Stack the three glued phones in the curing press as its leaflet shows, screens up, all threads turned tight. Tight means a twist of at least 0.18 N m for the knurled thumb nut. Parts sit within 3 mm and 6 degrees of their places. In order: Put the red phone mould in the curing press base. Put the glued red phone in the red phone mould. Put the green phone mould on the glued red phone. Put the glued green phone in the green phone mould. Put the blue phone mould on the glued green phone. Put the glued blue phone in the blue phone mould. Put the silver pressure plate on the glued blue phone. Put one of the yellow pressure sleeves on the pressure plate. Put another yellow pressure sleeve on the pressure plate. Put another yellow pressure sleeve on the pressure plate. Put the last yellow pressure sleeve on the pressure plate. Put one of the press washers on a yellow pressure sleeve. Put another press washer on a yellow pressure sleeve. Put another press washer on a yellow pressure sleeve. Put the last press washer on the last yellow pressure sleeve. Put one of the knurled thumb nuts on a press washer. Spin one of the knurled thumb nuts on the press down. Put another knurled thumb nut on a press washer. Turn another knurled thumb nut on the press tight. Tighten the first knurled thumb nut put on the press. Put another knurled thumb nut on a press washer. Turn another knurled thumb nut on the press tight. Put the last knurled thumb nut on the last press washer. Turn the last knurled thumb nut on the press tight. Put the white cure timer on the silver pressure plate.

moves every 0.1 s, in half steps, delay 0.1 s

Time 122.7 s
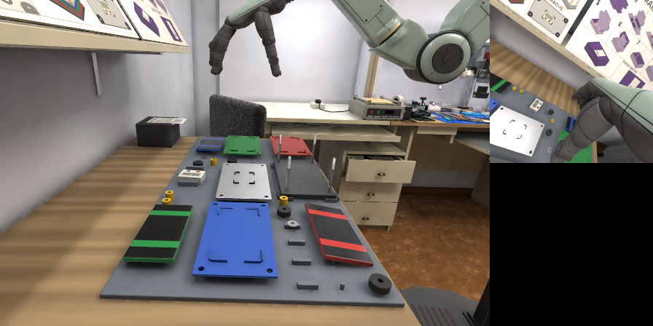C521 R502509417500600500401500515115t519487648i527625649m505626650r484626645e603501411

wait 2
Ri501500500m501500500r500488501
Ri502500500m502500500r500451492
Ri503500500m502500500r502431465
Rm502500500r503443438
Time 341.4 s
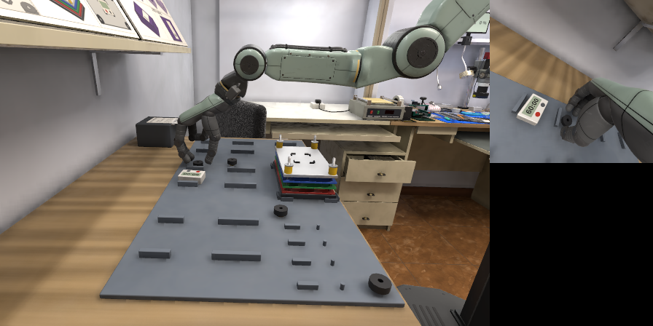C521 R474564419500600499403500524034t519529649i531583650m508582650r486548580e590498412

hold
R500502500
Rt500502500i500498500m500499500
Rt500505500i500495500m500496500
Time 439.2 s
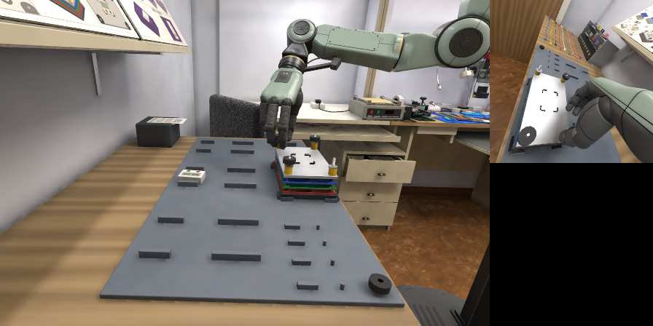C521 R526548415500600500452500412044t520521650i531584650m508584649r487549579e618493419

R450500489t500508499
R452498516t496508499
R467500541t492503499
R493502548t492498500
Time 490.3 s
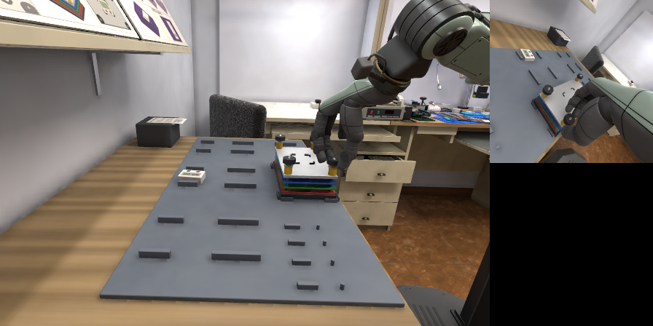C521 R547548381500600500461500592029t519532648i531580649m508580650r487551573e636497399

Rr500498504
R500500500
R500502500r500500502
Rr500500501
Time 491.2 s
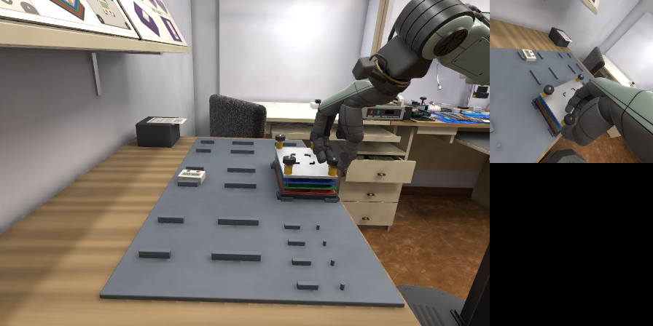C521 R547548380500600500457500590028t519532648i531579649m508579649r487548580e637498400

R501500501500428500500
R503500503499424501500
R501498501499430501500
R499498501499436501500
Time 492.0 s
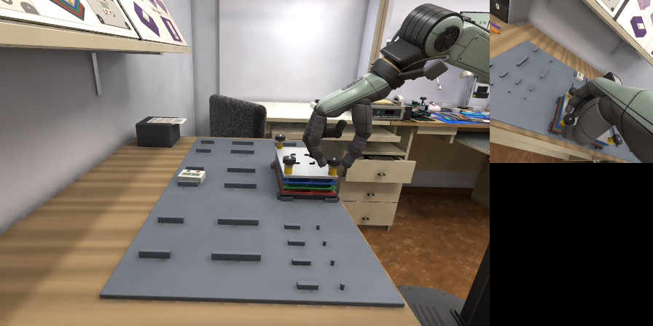C521 R547548381500600500401500517028t519532648i531579649m508579649r487548580e658499411

R499500501499448501500
R499500501500448500500
R500500500500450500500
R500500500500448500500
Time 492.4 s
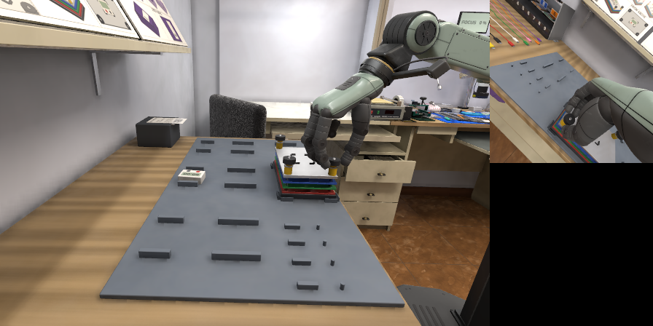C521 R547548381500600500403500477028t519532648i531579649m508579649r487548580e659498410

R499500501500446500500
R499500501500444500500
R500500500500444500500
R500500500500440500500
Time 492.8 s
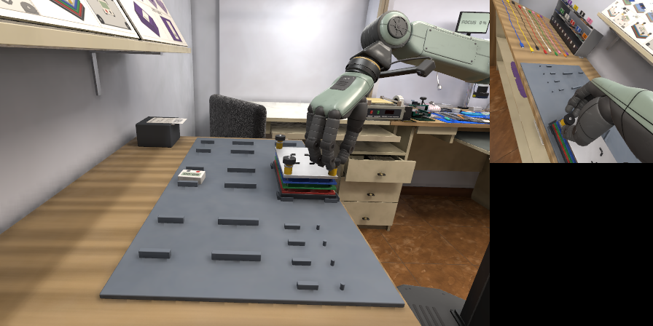C521 R547548381500600500420500440028t519532648i531579649m508579649r487548580e654499408

R499500501499432499500
R499500501500426497500
R499500501501418499500
R500500500501412499500i500501500
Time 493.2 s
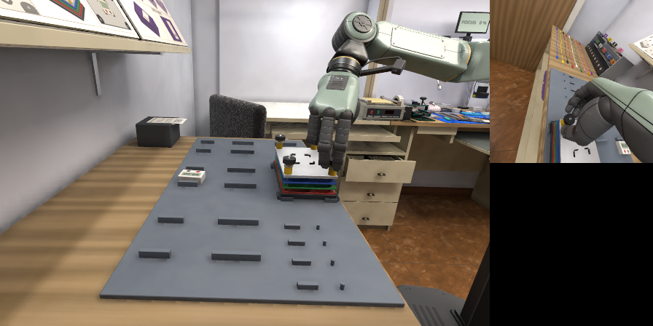C521 R547548381499600500459499409028t519532648i531579649m508579649r487548580e640498408

R500498500500438497500t500504500i500498500m500496500
R499498501500476497500t500507500i500494500m500493500
Rt500510500i500491500m500496500
R503500500t500498500i500497500m500495500
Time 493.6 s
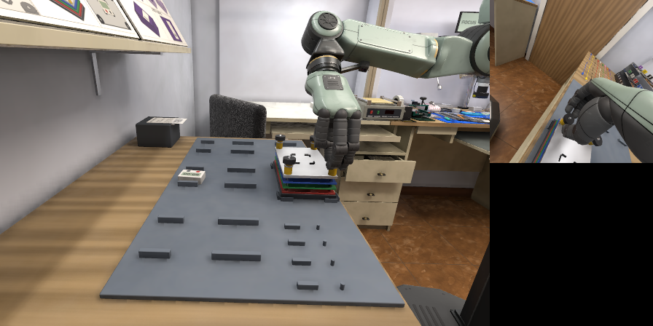C521 R547548381500600499502499400022t519536648i531577649m509576650r487548580e627496409

Rt501503499i499500500m499498499
R500500500t503519494i498493497m499491496r500500497
Rt505534487i498486495m499485493r500500496
R500500500t504531488
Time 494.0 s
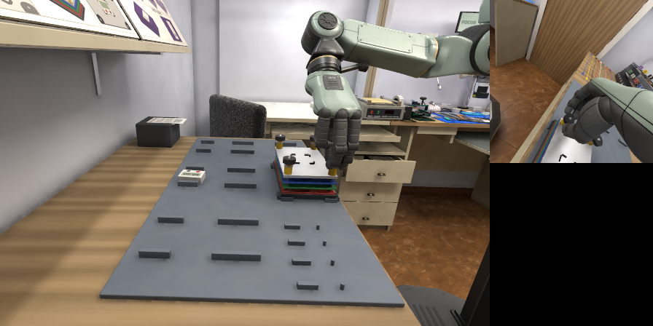C521 R547548381500600500502500400019t519536648i530575650m508574650r487548580e626496409

Rt504526490i498489496m499488494r500500496
R501500499t504525491i498489496m499488495
Rt504527490i498488496r500500497
Rt505531488i498486495m500486494r500501497
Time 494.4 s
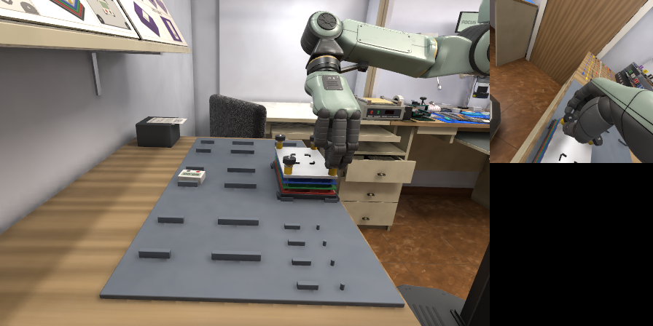C521 R547548381500600500502500400016t519539648i530574649m507573649r487548574e626496409

Rt505534485i498484494m500484492r500501497
Rt505536484i497483494m500483492r500501497
R501500499500512500500r500501497
R503500500500528500500
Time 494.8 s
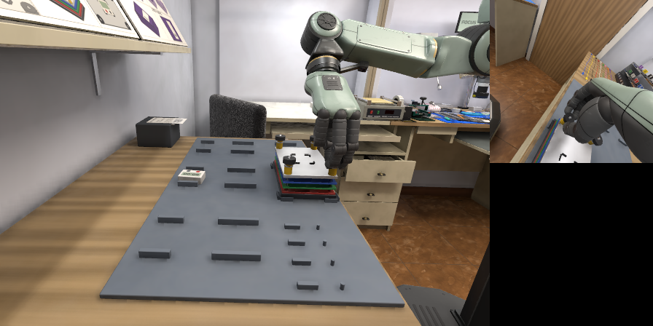C521 R547548381500600500502500400015t518539648i531574649m509573649r487549570e626496409

R503500500501540501500
R501500499501548501500t507536485r500502499
R501500499500550500500
R501500499500550500500t510536484i498485494m498482491
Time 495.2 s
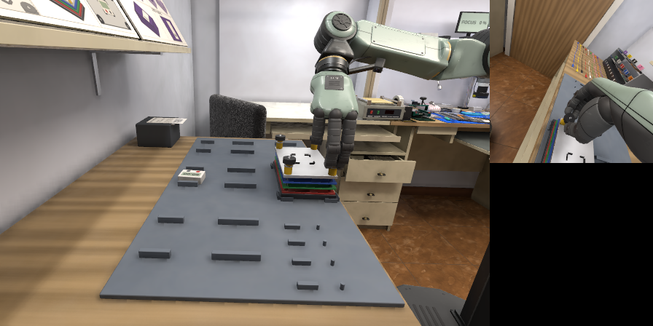C521 R547548381500600500475500403015t515539648i530573649m509574649r487551568e635498409

R500500500501550501500
R500500500501550501500
R499500499499550501500t514535485
R499500499499548501500
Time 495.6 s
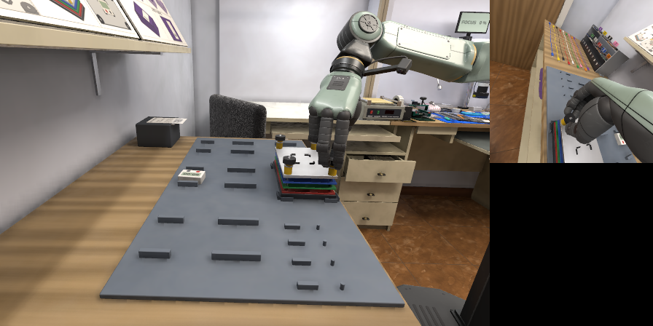C521 R547548381501600500441500419013t513540647i531571648m509574649r487552567e646499408

R500498500501536501500
R499500499501524501500
R497500500500518500500t515535484m498481491
R499498501500518500500
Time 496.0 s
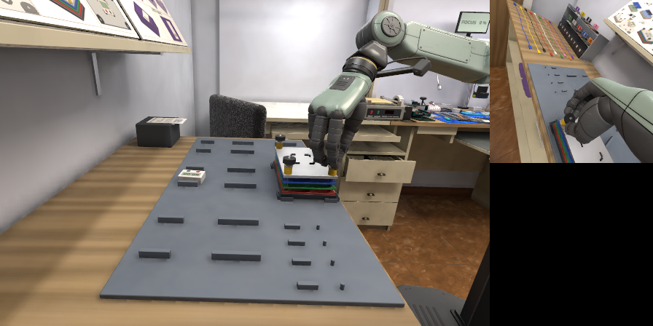C521 R547548381500600500421500439013t514540647i531571648m509573649r487552567e654499408

R499500499500516500500
R499500499500516500500
R499498499500528500500i496485494m500484492
R499500499501542501500
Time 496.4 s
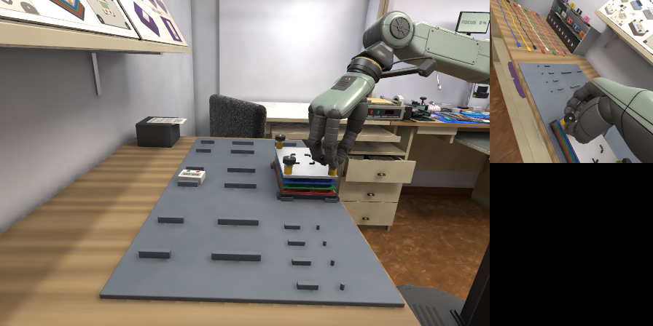C521 R547548381500600499415500448013t517540647i532572649m507572649r487552567e656499409

R499500499501548501500
R499498499500548500500
R499500499500540500500
R497500500500526500500
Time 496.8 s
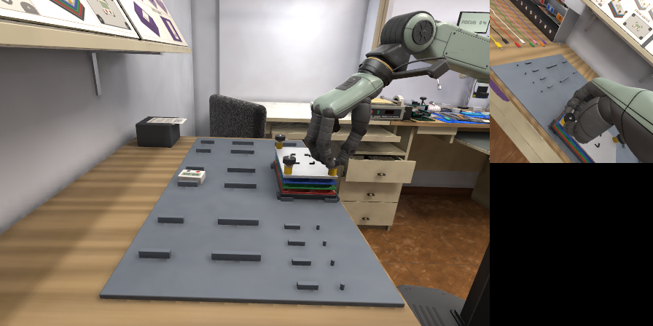C521 R548548381500600500403500476013t518540647i531573649m507572649r487552567e660498410

R497498500500518500500
R497498500501516499500
R497500500501518499500
R497500500501518501500
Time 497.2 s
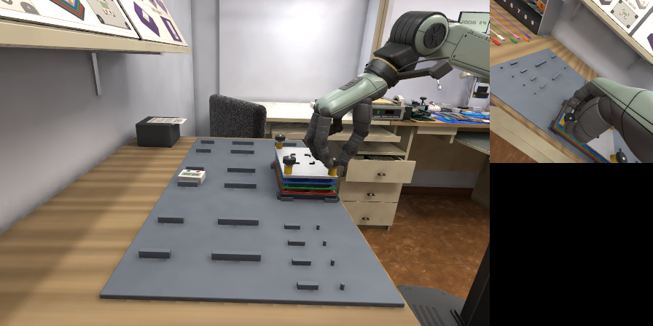C521 R548548381500600499400500495013t518540647i531573649m507572649r487552567e660498411

R497498500501516501500
R497498500500516500500t512535484i497483493
R497500500501518499500
R497498500501518499500
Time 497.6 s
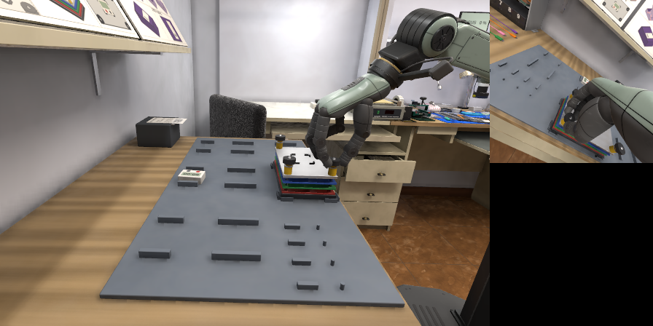C521 R548548381499600500400499507013t518540647i531573649m507572649r487552567e659498411

R497498500500516500500
R497498500500516500500
R497498500501518499500
R500500500500500500500
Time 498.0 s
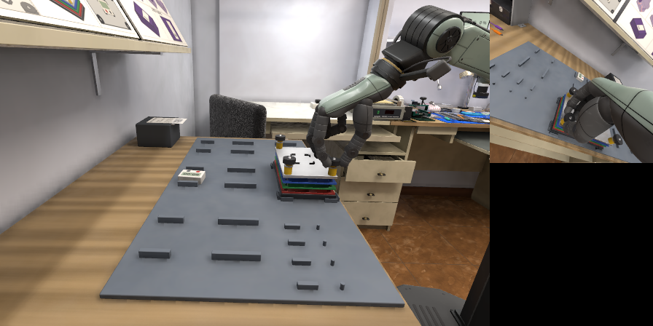C521 R548548381499600500402499520013t519540647i531573649m507572649r487552567e658498411

hold
Rt509534484
hold
hold
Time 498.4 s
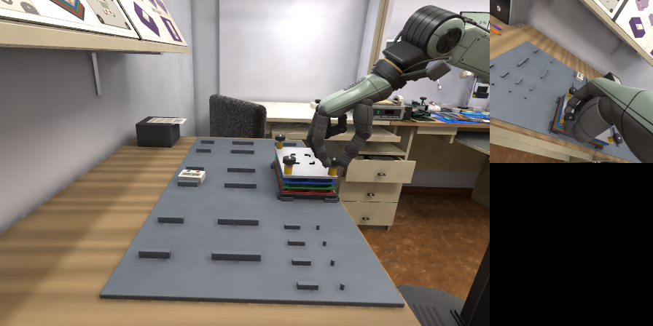C521 R548548381499600499402499521013t521541647i532573649m507572649r487552567e658498411

hold
Rt507534485i496482493
R499500499500508500500
R499500499500522500500
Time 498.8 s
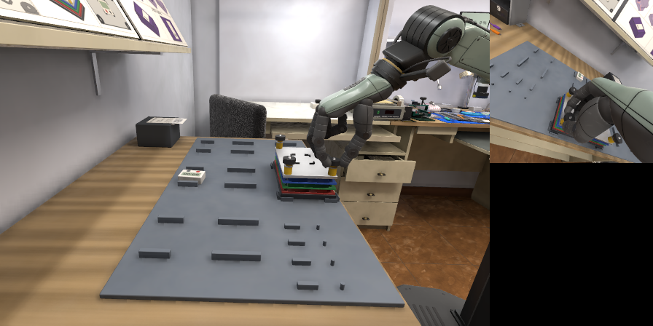C521 R548548381499600500402499521013t521541647i531573649m507572649r487552567e658498411

R499500499500534500500
R499500499500536500500
R499498501501530499500
R499498501501516499500
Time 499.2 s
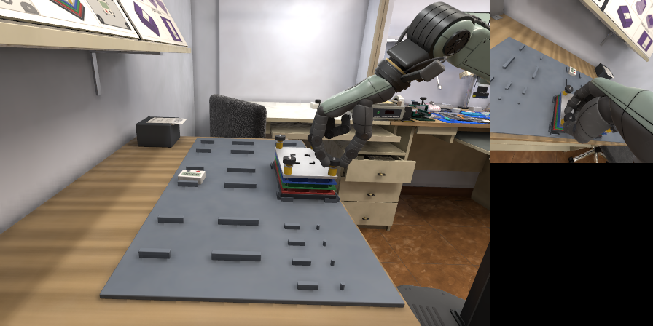C521 R548548381499600499409499541013t519541647i531573649m507572649r487552567e655499410

hold
R499498501500502500500
hold
hold
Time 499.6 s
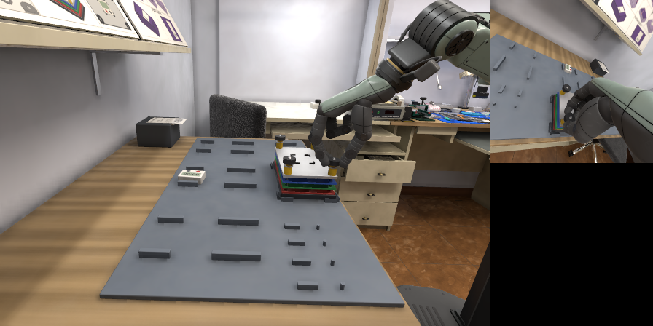C521 R548548381499600500412499547013t519541647i531573649m507572649r487552567e653499409

R500500500500516500500
R500500500500532500500
R500500500501542499500
R500500500501544499500
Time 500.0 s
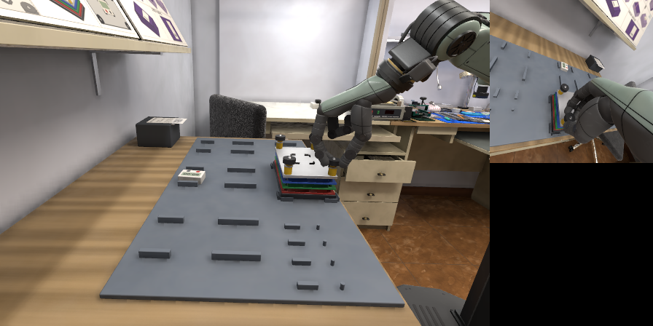C521 R548548380499600500416499554013t519541647i531573649m507572649r487552567e651499408

R500500503500536500500
R502498504500524500500
R503498503500518497500m500481491
R503500503500518497500
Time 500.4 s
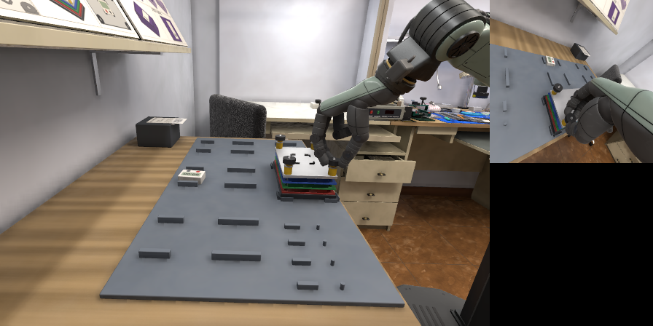C521 R547548380498600500434499575012t513541647i531571648m507574649r487552567e645499405

R503500503501518499500t516533486
R504498504501518499500
R504498504500518500500t519534485
R504500504500520500500
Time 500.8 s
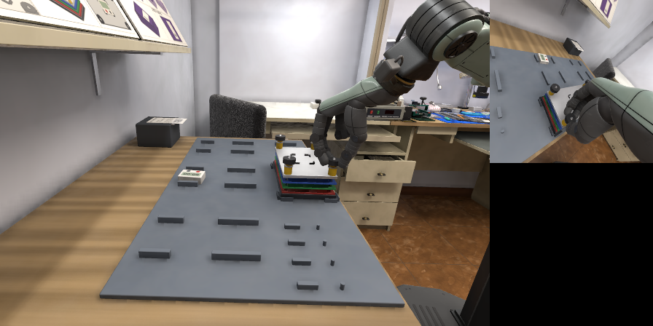C521 R547548380499600501444499583012t512541647i532570648m508575649r487552567e641498402

R501498501500498500500
Rt521534485m498479490
hold
Rt522534485i496485494m499479490
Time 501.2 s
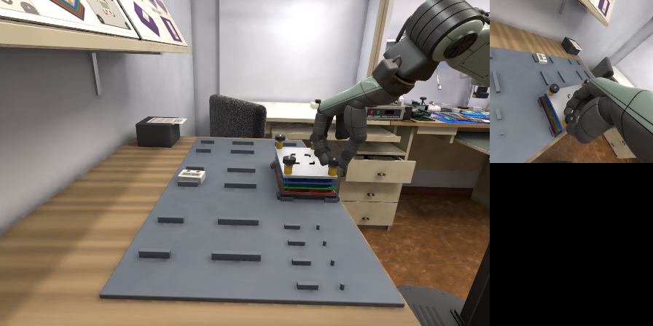C521 R547548380498600501444498583012t512541647i532570648m508575649r487552567e641498402

hold
Rt516528490i497488495m500483492
Rt507511497i498495498m499493497
Rt499500500i499500500m499500500
Rt500499500i500501500m499500500
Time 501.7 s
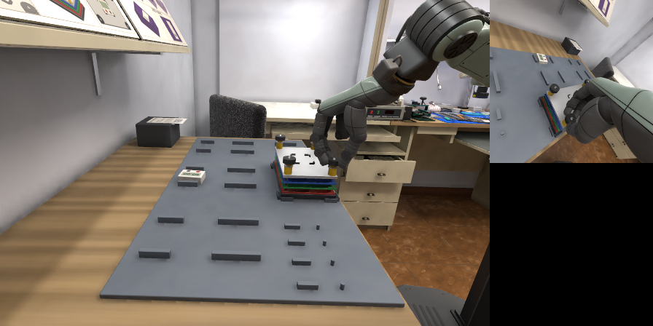C521 R547548380498600501444498583013t511541647i532570648m508575649r487552567e641498402

Ri500501500m500501500
Rt502500500i500501500
R503498503t502498500i500503500m500502500
Rt502497500i500505500m500503500
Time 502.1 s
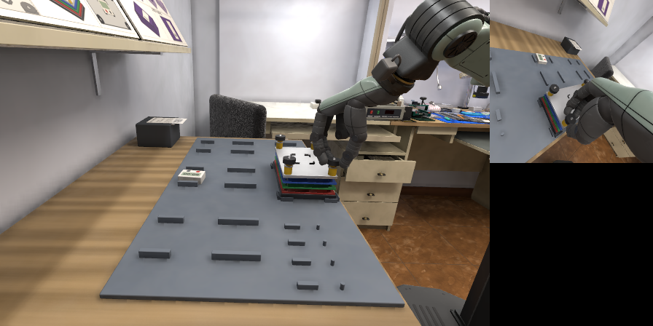C521 R547548380498600500445499584017t511539647i532572649m507577650r487552567e641498402

R501502501t501497499
Rm500501500
Rt502497501m500499500r500498503
Rt505498502i499501501m501499500r500497507
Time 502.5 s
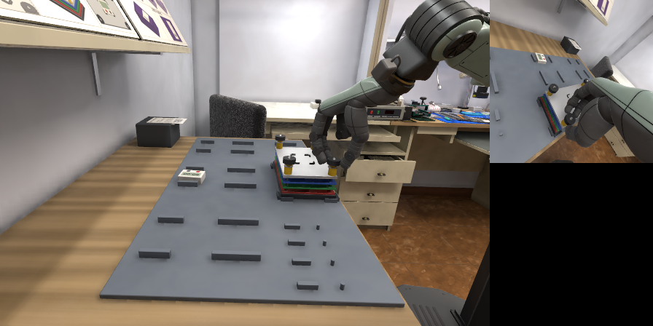C521 R547548380498600501445499584024t512535646i532576649m507580650r487552567e641498402

Rt505498502i499502501r500497508
R500498500t504499501i499502501r500499507
R496484502500498500500t503500500r500500505
R489466503500496500500t502500500
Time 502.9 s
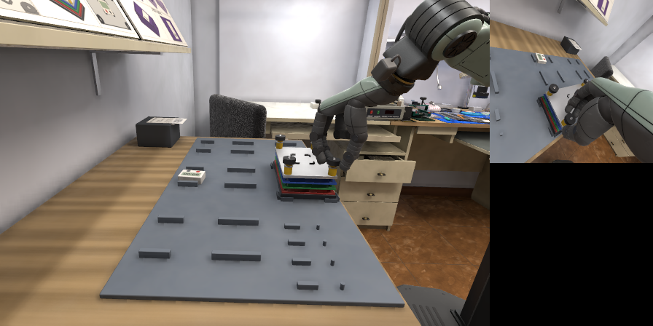C521 R547548380498600501445499584027t517533648i531578650m508579650r487549576e641498402

R466458510500490500500r500500502
R443460517500480500500t501498500i500502500m500502500
R421472522499472499500t500495500i500506500m500506500
R407484526500470500500t500492500i500509500m500509500
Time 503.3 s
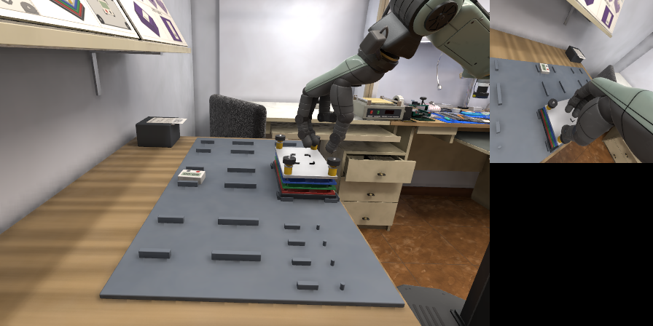C521 R538539383499600500436499577029t519532648i531580650m508580650r487549579e638498401

R400494527500468500500t500490500i500511500m500510500
R399504529500466500500t500489500i500511500m500510500
R399510529500466500500t500489500i500510500m500510500
R402516529500466503500m500506500
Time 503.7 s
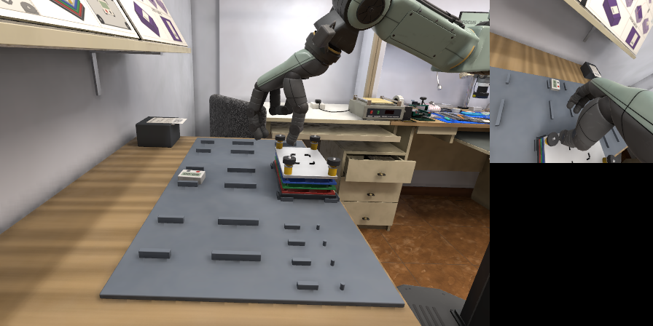C521 R516539389501600500419501558054t519520648i531593650m508593650r487549579e625495400

R403520527500466503500
R403524527499466501500
R405528526499468501500
R409532524500470503500
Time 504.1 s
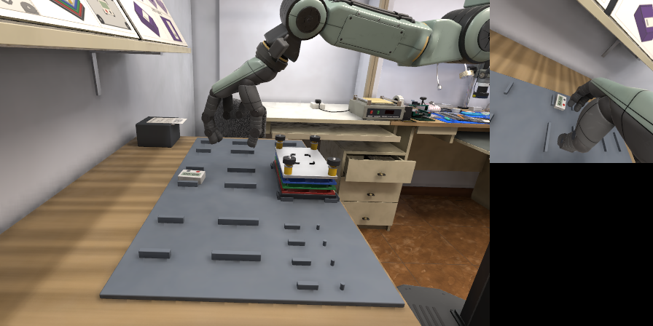C521 R497543394501600500408501538064t519514648i531598650m508597650r487549579e610490401

R420534521500472503500
R433536519500476503500
R448534514499482501500
R466534510499488501500
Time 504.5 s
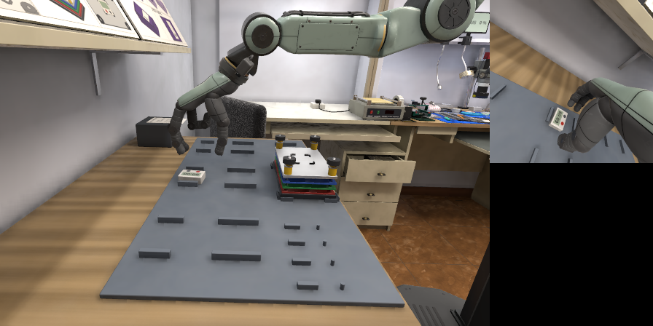C521 R477551399501600500401501516064t519514648i531598650m508597650r487549579e593481404

R483526503
R494514500
hold
hold
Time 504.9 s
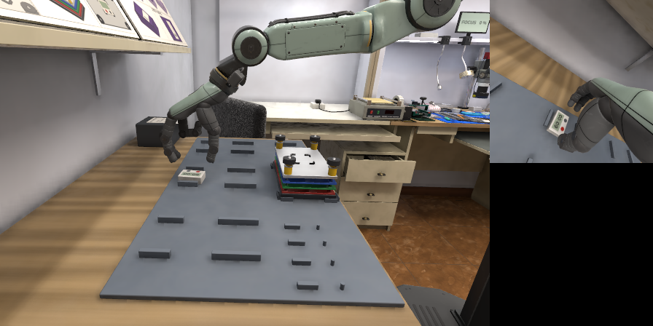C521 R473555400501600500401501512064t519514648i531598650m508597650r487549579e587476405

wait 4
R500500500
hold
hold
R497518494500496500500
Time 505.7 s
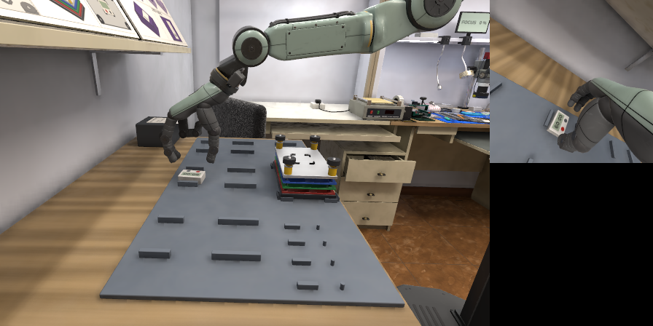C521 R473555400501600500401501513064t519514648i531598650m508597650r487549579e587476405

R497534489
R498536493501498501500
R500532497
R500524500
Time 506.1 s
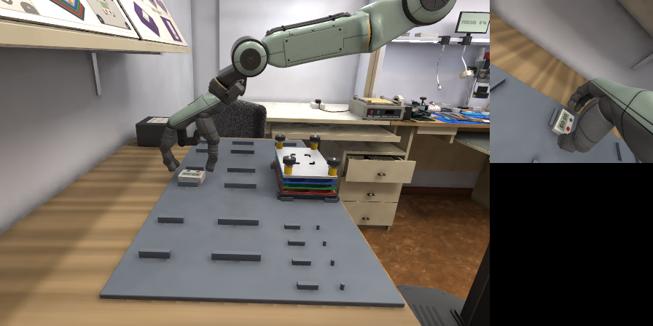C521 R473561399500600500401500511064t519514648i531598650m508597650r487549579e584474405

R503518500
hold
R500502500
hold
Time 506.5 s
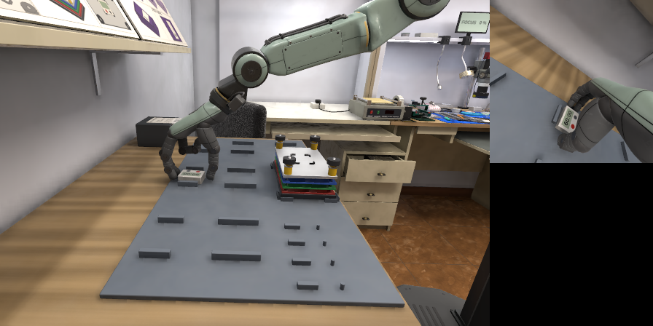C521 R473565399500600500401500511064t519514648i531598650m508597650r487549579e582472404

Rt500503500i500498500m500498500
Rt500506500i500495500m500495500
Ri500495500
Rt500505500i500495500m500495500
Rt500504500i500495500m500495500
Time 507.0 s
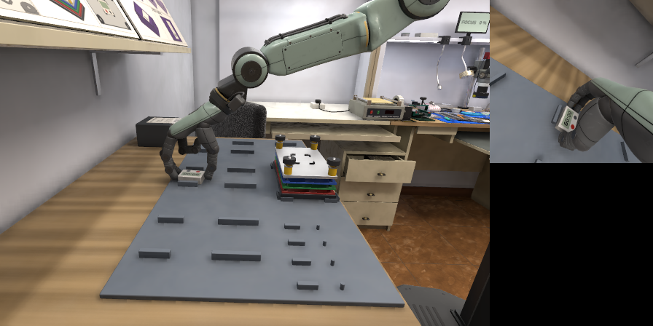C521 R473565399500600500401500511055t519519648i531594650m508593650r487549579e582472404

Ri500495500m500495500
Rt500501500i500499500m500499500
Rt501507499i500499499m500498499r500500498
Rt501512498i499496499m500496498r500500496
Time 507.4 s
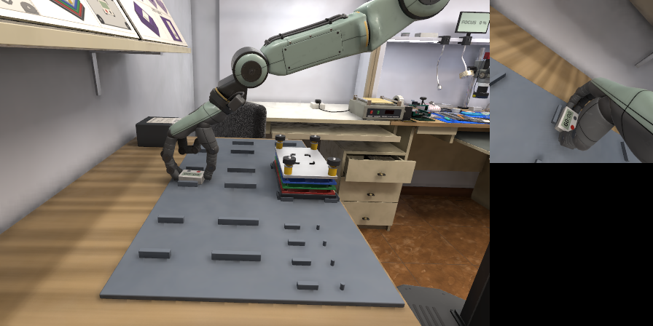C521 R473565399500600500401500511052t519520649i531590650m508590650r487549579e582472404

Rt501513498i499495499m500495498
Ri499493500m500493499r500500497
Rr500500497
Rr500500497
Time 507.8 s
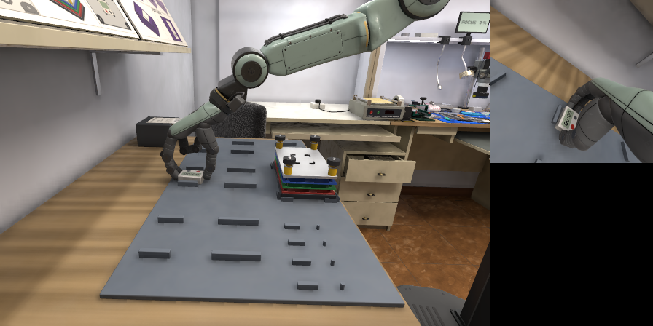C521 R473565399500600500401500511050t520522648i530590650m508590650r487549575e582472404

Rr500501497
Rt500512499i500494499r500501497
hold
Rr500501497
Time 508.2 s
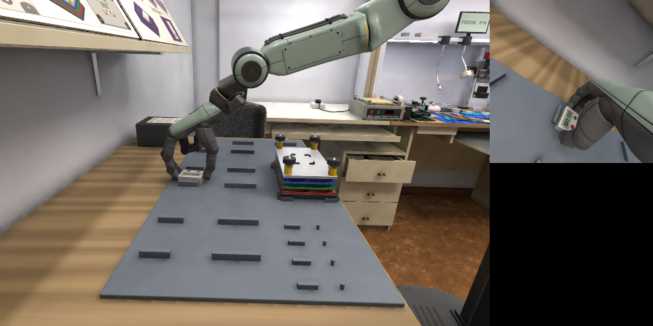C521 R473565399500600500401500511050t519521648i531590650m508590650r487550571e582472404

R500498500
R500486500
R503474500500502500500r499501499
R516466501500510500500
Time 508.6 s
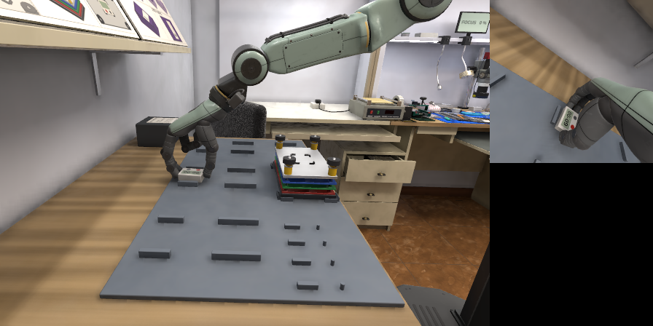C521 R473564399500600500401500511050t519521649i531590650m508590650r487551568e582473404

R530464500500518500500
R538466500500526500500
R548470501500532500500
R554476504500536500500
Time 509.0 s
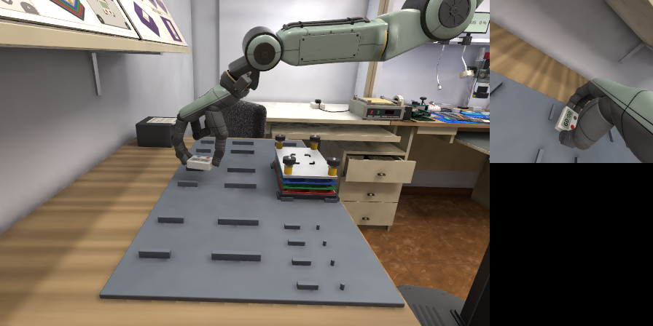C521 R480555399500600500404500526050t519521649i531590650m508590650r486552568e593481403

R555480502501538499500
R555484502501538499500
R555486502500538497500
R555488502500538497500
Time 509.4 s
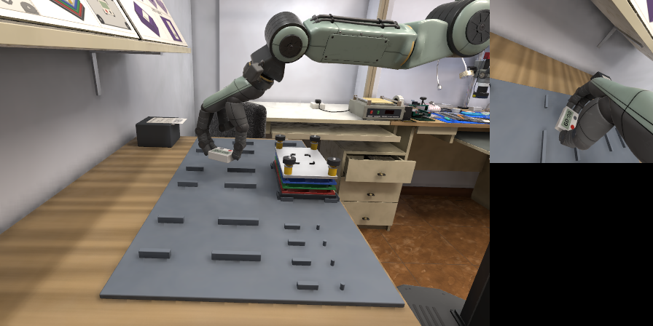C521 R492551400499600500415499553050t519521649i531590650m508590650r486552568e604487401

R554490501501536499500
R555492502501536499500
R555492502501538499500
R555494502501538499500
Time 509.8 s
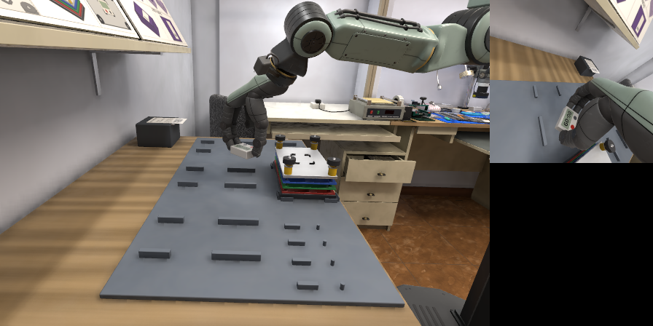C521 R504548400499600500433500574050t519521649i531590650m508590650r486552568e612491400

R554494501500538500500
R555494502500538497500
R555496502500536497500
R552496503500536497500
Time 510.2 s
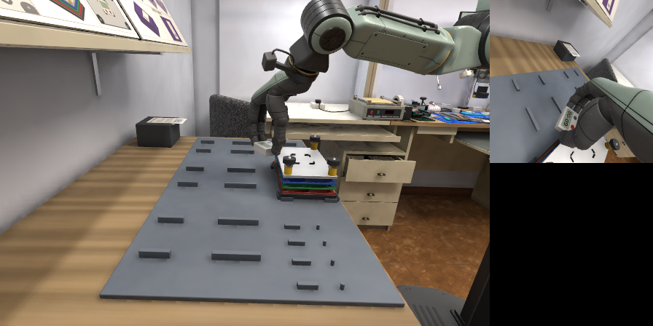C521 R517547401499600500457500590050t519521649i531590650m508590650r486552568e616492399

R555498502500538497500
R555500502501538499500
R555502502501538499500
R548506501500534497500
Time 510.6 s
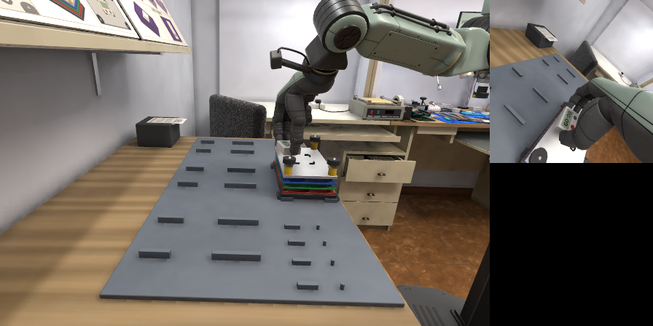C521 R529547402499600500484500599050t519521649i531590650m508590650r486552568e620494398

R537510502500526497500
R523510502501516499500
R508504500500506500500
Rt502513498
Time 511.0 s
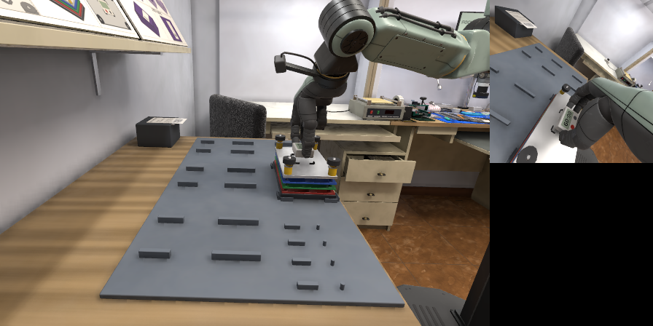C521 R536548402500600501501499600050t519521649i531590650m508590650r486552568e622494398

hold
hold
R499506501
R500512503
